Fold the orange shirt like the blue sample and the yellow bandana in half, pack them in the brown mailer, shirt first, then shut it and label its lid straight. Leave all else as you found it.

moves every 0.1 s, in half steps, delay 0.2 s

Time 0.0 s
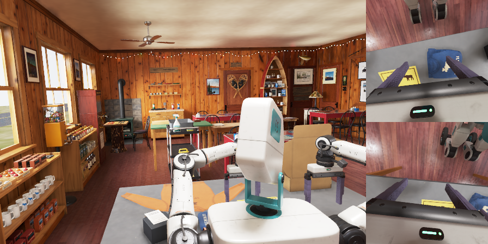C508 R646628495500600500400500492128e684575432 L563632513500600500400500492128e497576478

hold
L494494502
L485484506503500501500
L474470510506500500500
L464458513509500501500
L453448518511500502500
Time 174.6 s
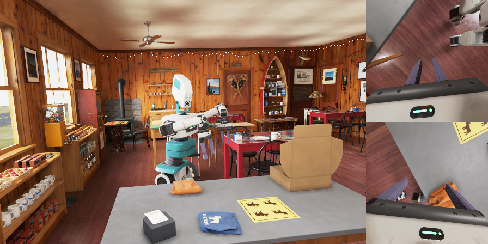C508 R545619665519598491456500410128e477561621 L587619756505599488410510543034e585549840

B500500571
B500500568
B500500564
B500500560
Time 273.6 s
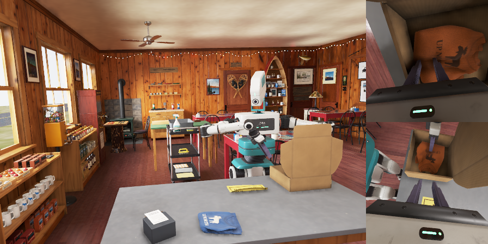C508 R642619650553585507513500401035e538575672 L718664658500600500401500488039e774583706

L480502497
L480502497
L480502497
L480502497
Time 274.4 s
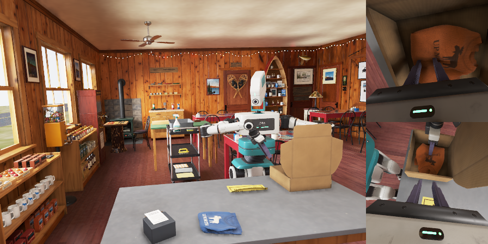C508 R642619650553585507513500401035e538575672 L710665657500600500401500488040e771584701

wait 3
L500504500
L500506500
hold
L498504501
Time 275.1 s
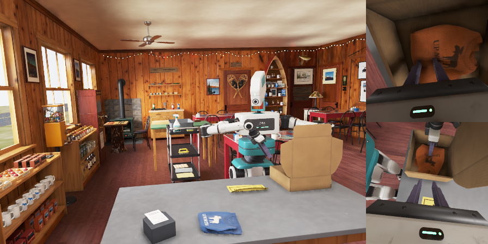C508 R642619650553585507513500401035e538575672 L709665657500600500401500488040e770585700

L498506501
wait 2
L500504500500500500490
L500504500500500500490
L498506501501500502490
hold
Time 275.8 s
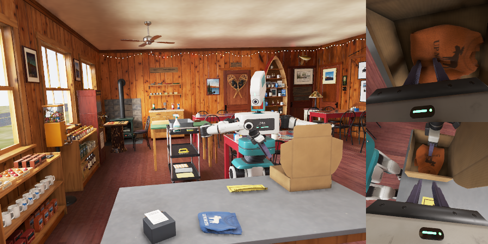C508 R642619650553585507513500401035e538575672 L709665657500600500401500488040e770585700

L500506500500500500490
L502506499500500500490
L500506500500500500490
hold
L501506502500500500490
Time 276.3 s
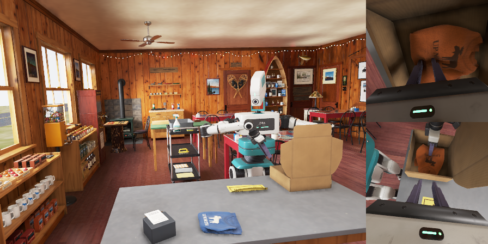C508 R642619650553585507513500401035e538575672 L709665657500600500401500488030e770585700

L503506501500500500490
L502506499502500499490
hold
L503506501500500500493
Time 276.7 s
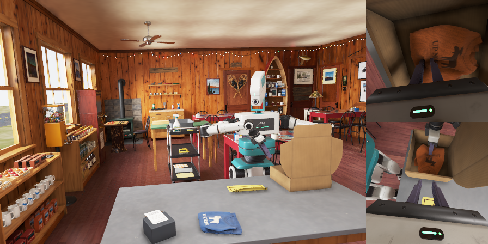C508 R642619650553585507513500401035e538575672 L709665657500600500401499488020e770585700

L503506501500500500493
L500508500500500500493
L500508500
hold
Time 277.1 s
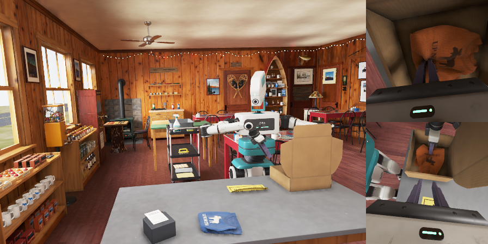C508 R642619650553585507513500401035e538575672 L709665657500600500401500488008e770585700

hold
hold
hold
hold
L500506500
hold
hold
hold
hold
hold
hold
L500508500
hold
hold
hold
hold
L501506502
hold
hold
hold
L500508500
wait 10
L500506500
hold
hold
hold
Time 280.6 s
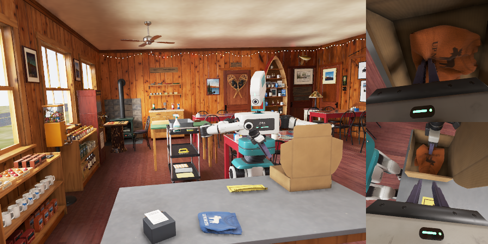C508 R642619650553585507513500401035e538575672 L709665657500600500401500488008e770585700

L500508500
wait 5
L501506502
hold
hold
hold
L500498500
L500492500
L500484500
L497474499
L497466499500498500500
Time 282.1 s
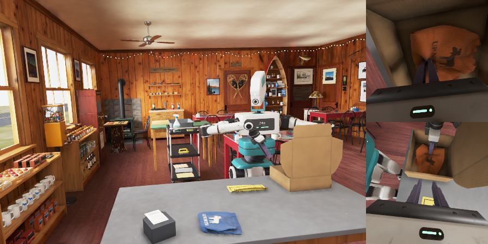C508 R642619650553585507513500401035e538575672 L709664657500600500401500488008e770585700

L497462499
L497460499
L495458498
L493460498
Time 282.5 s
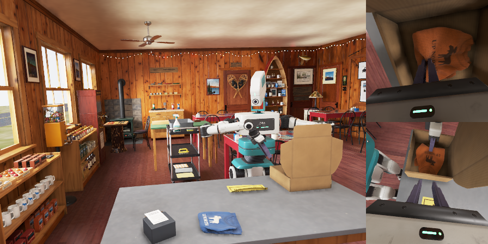C508 R642619650553585507513500401035e538575672 L709657657500600500401500487007e770582700

L490462497
L487460499
L487462499
L486462497
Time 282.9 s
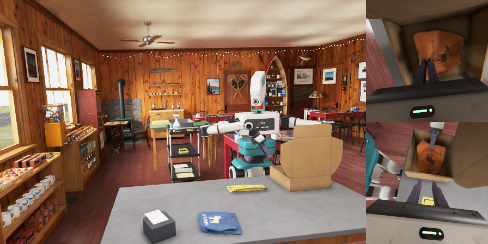C508 R642619650553585507513500401035e538575672 L707648657500600500401500487007e770579699

L484462497
L484462497
L485464499
L486468497
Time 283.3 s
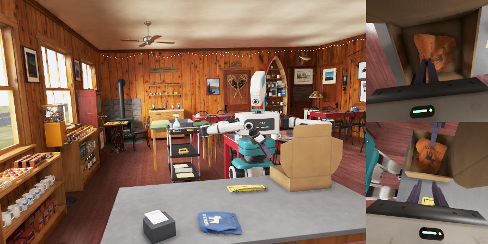C508 R642619650553585507513500401035e538575672 L703639656500600500401500487007e768575696

L487472499
L489478498
L493484498
hold
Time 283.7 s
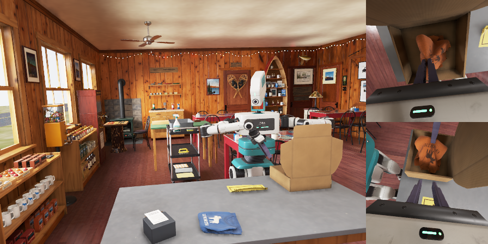C508 R642619650553585507513500401035e538575672 L700632656500600500401500487007e765572694

hold
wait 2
L504504500
L509510501
L514516503499500503500e512502515
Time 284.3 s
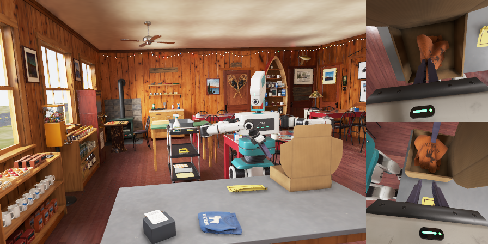C508 R642619650553585507513500401035e538575672 L700631656500600500401500487007e765571693

L517520504498500505500
L520524503498500507500
L523528504501500508500
L525530503499500509500
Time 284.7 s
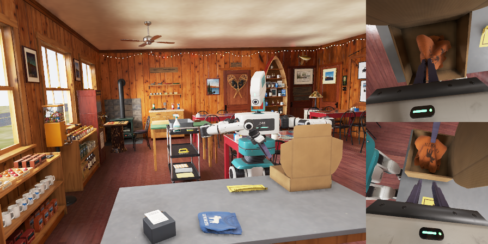C508 R642619650553585507513500401035e538575672 L702634656498600499401498487007e768573696

L522532502498500507500
L522532502498500507500
L523532504499500509500
L520532503499500509500
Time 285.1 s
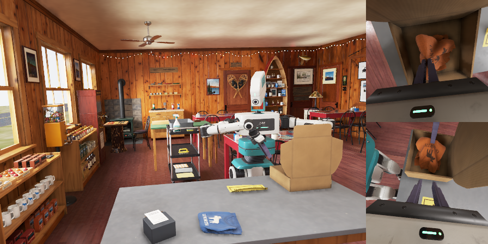C508 R642619650553585507513500401035e538575672 L708641657492600499401492487007e773576703

L520532501498500507500
L518534502498498507500
L519534504499498509500
L519534504499500509500
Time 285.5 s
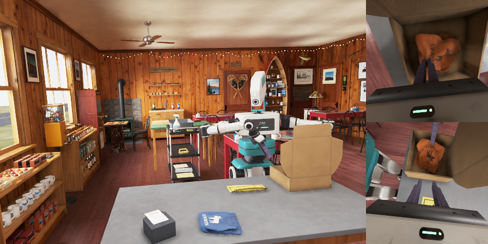C508 R642619650553585507513500401035e538575672 L712648657485599498402485488007e777580710

L518534502498500507500
L513530501498500505500
L511526502500500504500
L509522501499500503500
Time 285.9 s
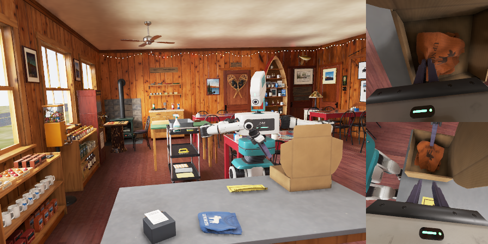C508 R642619650553585507513500401035e538575672 L716656658479598497403479487007e779583716

L506516500499500503500
hold
hold
hold
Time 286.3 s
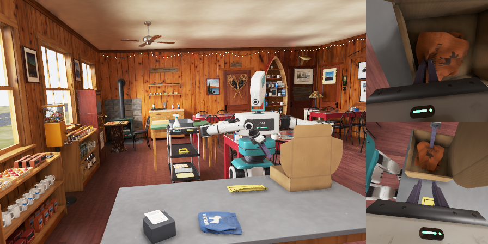C508 R642619650553585507513500401035e538575672 L718660658477597496404476487007e780584719

L500500500500500500521
hold
hold
hold
hold
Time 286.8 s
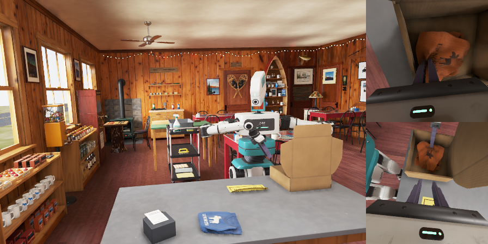C508 R642619650553585507513500401035e538575672 L718661658476597496404476487019e780584719

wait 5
L503492501
L504482500
L506468500
L507458502500502500500
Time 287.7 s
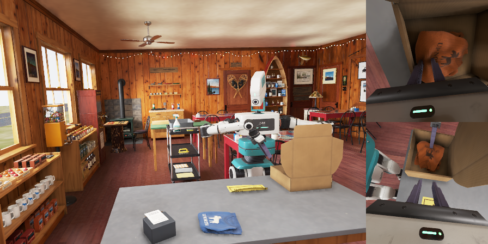C508 R642619650553585507513500401035e538575672 L719659658476597497404476487028e780584719

L507448502500506500500e505478507
L505446502498512501500e505474507
L501456502496520501500e501486502
L494468502494528500500e499496498
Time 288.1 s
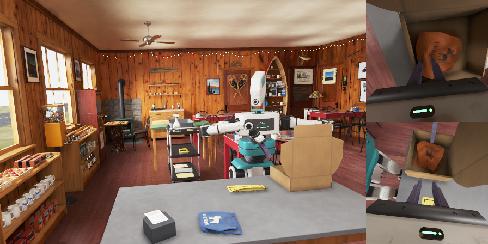C508 R642619650553585507513500401035e538575672 L720649658476597497403476491028e781581721

L490476502492532501500e499496498
L490476502492532501500e499496498
L490476502492530501500e503492501
L491476504492530501500
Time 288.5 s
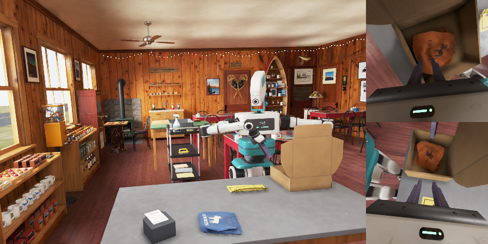C508 R642619650553585507513500401035e538575672 L719642659475597497404476513028e782578721

L490476502492532501500
L490478502492532501500
L487484501490530502500
L485490499490530502500
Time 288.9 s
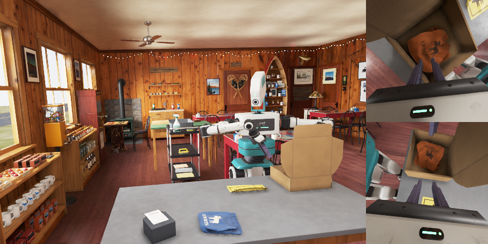C508 R642619650553585507513500401035e538575672 L717637660474596497410477537028e781577720

L487492501490532502500
L487490499490532502500
L487490499490530502500
L485492499492530501500
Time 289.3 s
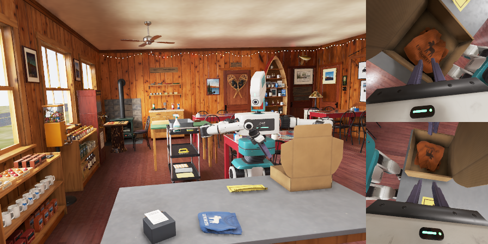C508 R642619650553585507513500401035e538575672 L714634660472596496422480559028e781577720

L485492499489530500500
L487490499489530500500
L487490501490532502500
L487490501490532502500
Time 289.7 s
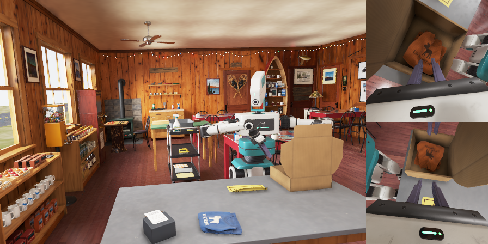C508 R642619650553585507513500401035e538575672 L711632659470595495438485577028e781577718

L487492499490530502500
L487490499490530502500
L487490499491530499500
L487492501491530499500
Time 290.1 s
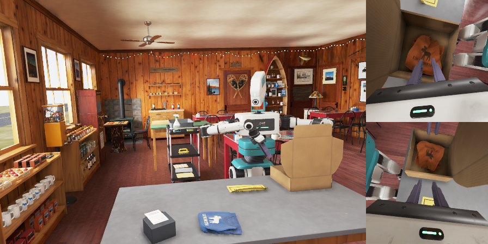C508 R642619650553585507513500401035e538575672 L708630659468595495459491591028e780577717

L487492501492528501500
L489492500492524501500
L491494499494518500500
L494496500496512501500e499492498
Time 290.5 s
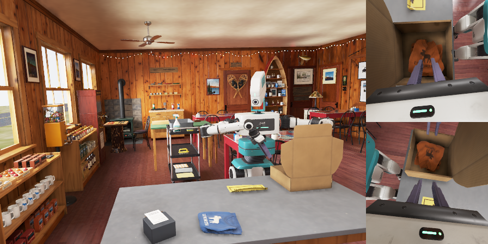C508 R642619650553585507513500401035e538575672 L705628659467594496480497598028e779577715

L498498501498506501500
hold
hold
hold
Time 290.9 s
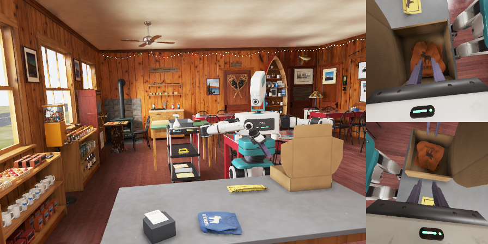C508 R642619650553585507513500401035e538575672 L704627659466594496488500599028e779576715

L496508500499500498512
L489514500501500497500
L480522499502500495500
L474528499502500493500
L470536499501500491500
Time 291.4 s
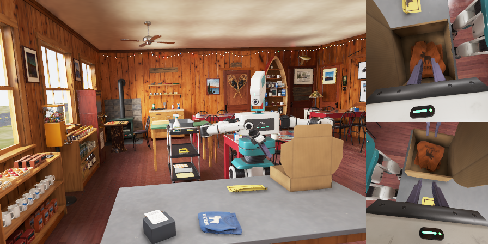C508 R642619650553585507513500401035e538575672 L703629659467594496488500599028e779576713

L465540498500500489500
L465540498500500489500
L465540498501500491500
L465542498501498491500
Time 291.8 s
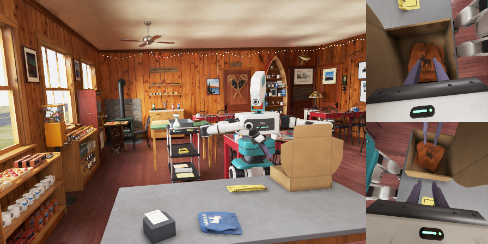C508 R642619650553585507513500401035e538575672 L696637659474596497488500599040e774578705

L465542498500498489500
L469544497501500491500
L473546497502500493500
L478548500500500496500
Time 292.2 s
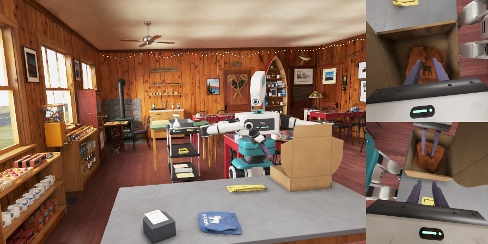C508 R642619650553585507513500401035e538575672 L688646659482598498487500599040e767582696

L483550500499500496500
L491548499
L496542500
L497532499
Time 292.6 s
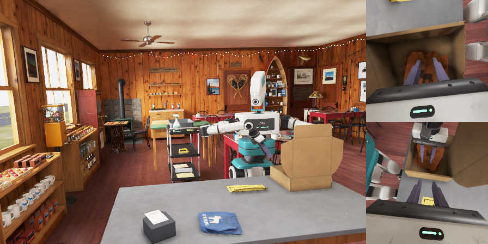C508 R642619650553585507513500401035e538575672 L683657659486599499487500599040e761586690

L497522499
hold
L501504502
hold
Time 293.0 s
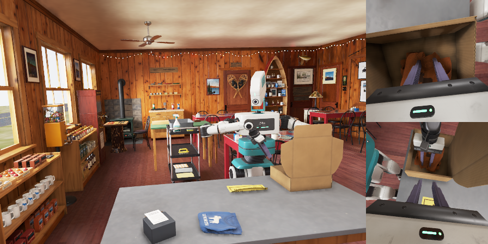C508 R642619650553585507513500401035e538575672 L683664658486599498487500599040e760590690

hold
L500500500
hold
hold
L500502500
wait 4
L500500494500500500540
L502500489500500500540
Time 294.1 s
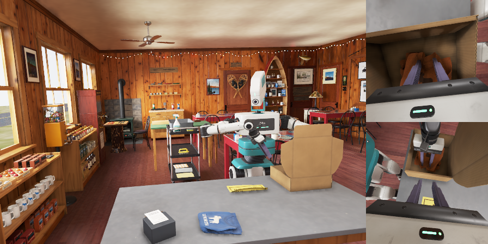C508 R642619650553585507513500401035e538575672 L683665658486599498487500599040e760590690

L501500487500500500540
L501500487500500500540
L501500485500500500540
L501500485500500500521
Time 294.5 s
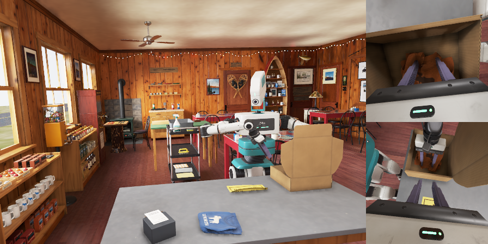C508 R642619650553585507513500401035e538575672 L683665656486599498487500599069e760590690

L495502491
L488502496
L484502497
L484500497
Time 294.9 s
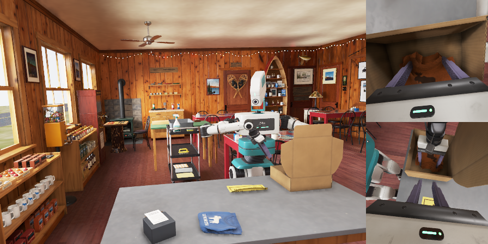C508 R642619650553585507513500401035e538575672 L682665654486599498487500599100e758590689

hold
hold
hold
L500488500
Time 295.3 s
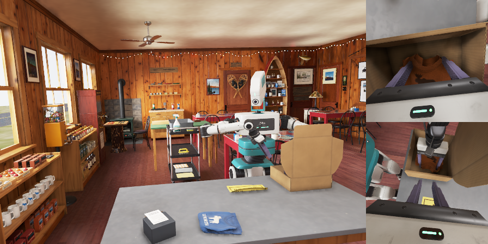C508 R642619650553585507513500401035e538575672 L680665653486599498487500599100e756591687

L503472501
L504454500
L507444502501500502500
L512440504500502504500
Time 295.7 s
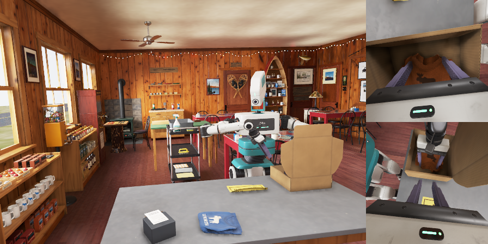C508 R642619650553585507513500401035e538575672 L680660654486599498487500599100e757589687

L520442507499502509500
L527448509499500513500
L531450509499500513500
L533452509499500513500
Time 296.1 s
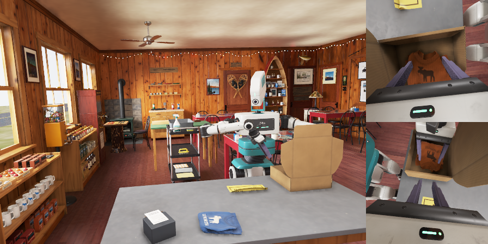C508 R642619650553585507513500401035e538575672 L683647655481598497488500599100e761584690

L535452508499500515500
L536452510499500515500
L534454511499500515500
L526462507498500511500
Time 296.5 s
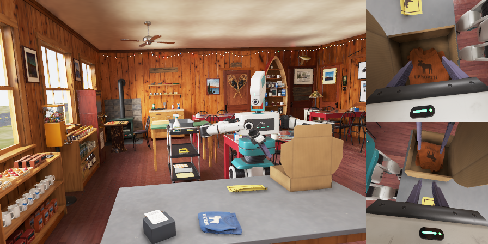C508 R642619650553585507513500401035e537575672 L691636657470595496487500599100e771581701

L519472506499500509500
L510486503
hold
hold
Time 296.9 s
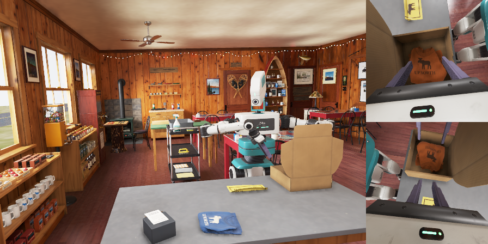C508 R642619650553585507513500401035e537575672 L697629658462592495487500599100e777579711

hold
hold
R490502497498500501493 L490500497499500498460
R478504493497500503500 L478498493499500496460e490492478
R464508490496500506500 L465498488496500495460e480490465
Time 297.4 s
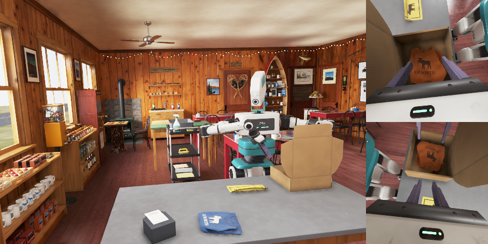C508 R642619650553585507513500401035e538575672 L697629658462592495487500599100e777579711

R455512487494500507500 L454498485493500494460
R444514483492500507500 L444496483493500492460
R437514481492502507500 L436496479494498489468
R433516481493502509500 L434496478494498489500
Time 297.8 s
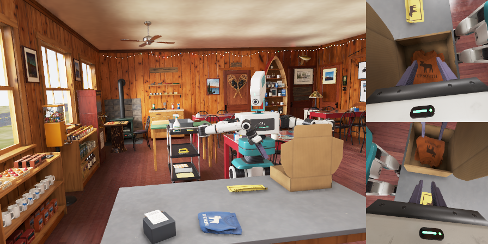C508 R635621648550587504513497401028e534575676 L689629656466594493487503599060e773578704

R433516481491500510500 L435496480492500490500
R435516480491500510500 L435494480492500490500
R435514480493502509500 L435496480492498490500
R435514480493502509500 L434498478493498492500
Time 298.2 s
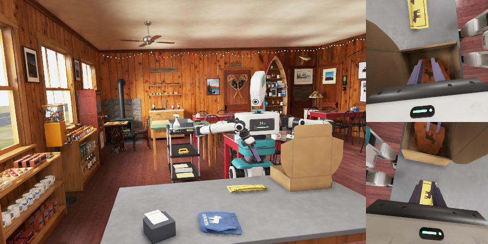C508 R621624644544590498512492401028e527575683 L675628651473596488487509599028e761576689

R435516480491500510500 L435500475491500493500
R435516480491500510500 L438510472491500493500
R435516480491502510500 L441518469491500493500
R436516479491502510500 L445526467490498495500
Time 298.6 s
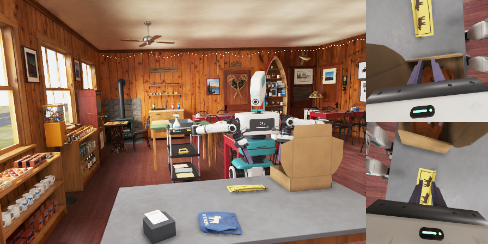C508 R606627640538592492512486402028e522576691 L660627647480596482487516598028e746573678

R438518477491502510500 L447530467490498497500
R442524471489502511500 L447532467490500497500
R447530467487502511500 L446532465490500495500
R452536463486502509500 L446532465492500495500
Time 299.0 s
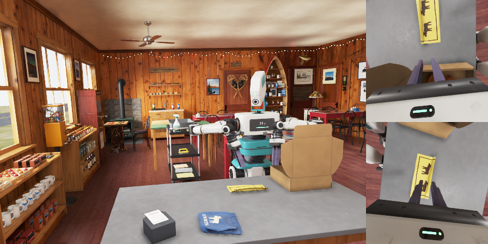C508 R592631635531594485512480403028e518576698 L648633639485596475487523597028e731573672

R457540461486504509500 L447532467492500497500
R462542461486504509500e499502503 L451536467490498497500
R466546466488502509500e499500503 L456540468490498497500
R476546475492502507500 L465542475493500498500
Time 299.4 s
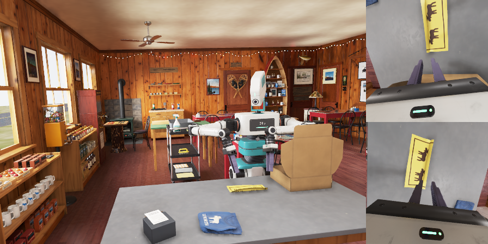C508 R581639627524594475512472405028e517577701 L636640632489595470488529595028e717576669

R485546484495502504500 L477544483
R495536491 L488536490
R499526498 L494526496
R502512499 L497512499
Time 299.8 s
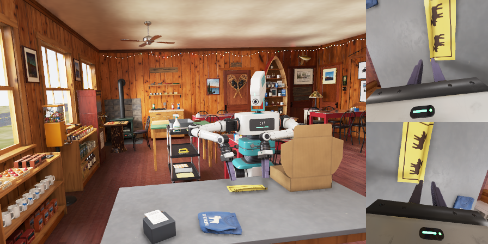C508 R575649621519593469513467407028e517578701 L628649626491593465488534593028e707580668

L500504500
R500500500
L500500500
hold
